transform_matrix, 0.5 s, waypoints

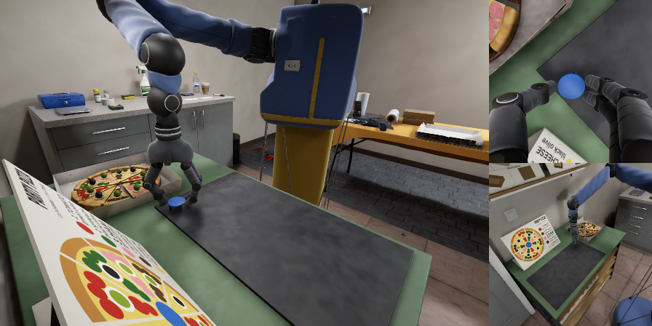R 758 -232 44, 1 0 -100, -45 89 -1, 45, tips 0 -34 177, 15 33 178, -15 33 178. Base. Camera 1193 135 394, -85 -32 -41, -36 93 2
matrix: -0.892 -0.452 0.007 0.758 -0.452 0.892 -0.004 -0.232 -0.004 -0.007 -1.000 0.044; gripper: 0.045; thumb: 0.000 -0.034 0.177; index: 0.015 0.033 0.178; middle: -0.015 0.033 0.178
base: 0.000 0.000 0.000

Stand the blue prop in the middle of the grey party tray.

matrix: -0.892 -0.452 0.009 0.758 -0.452 0.892 -0.003 -0.231 -0.007 -0.007 -1.000 0.039; gripper: 0.026; thumb: 0.000 -0.028 0.175; index: 0.015 0.030 0.177; middle: -0.015 0.029 0.177
